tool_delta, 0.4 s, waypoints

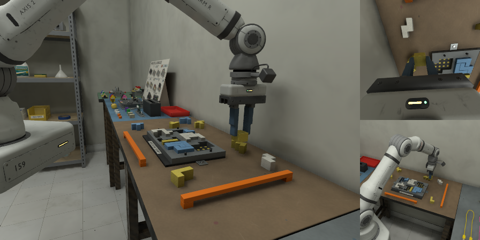R 163 148 537, 1 100 -1, -93 1 -37, 30. Camera 221, 0 22 98, 100 -2 0

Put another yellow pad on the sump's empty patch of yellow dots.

R440553501499500500496
